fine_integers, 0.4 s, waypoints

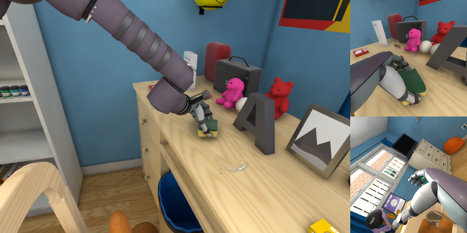R 541 28 995, 55 82 15, 83 -56 1, 114, tips 15 -24 137, 21 109 141, 4 109 141, -13 110 136, -28 111 118. L 520 774 789, 45 33 -83, 37 -92 -16, 71, tips 16 4 140, 21 -81 141, 4 -82 141, -12 -88 136, -28 -77 121. Camera 702 207 1146, -43 76 -49, 86 50 2
54063,2773,99474,-14816,-7968,-17340,11420,1511,-2437,13742,2105,10922,14063,394,10947,14054,-1255,10999,13594,-2808,11108,11815,51977,77388,78869,-27408,-4604,-7522,7088,1562,395,13998,2136,-8148,14062,390,-8240,14096,-1237,-8774,13635,-2761,-7725,12089

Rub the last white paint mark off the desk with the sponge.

54049,2749,99480,-14797,-7961,-17354,11420,1511,-2436,13742,2106,10920,14064,394,10946,14055,-1255,10998,13595,-2808,11107,11815,52623,79388,77878,-27398,-4576,-7567,5646,1492,132,14001,2118,-7868,13962,399,-8038,14019,-1228,-8721,13631,-2766,-7791,12089
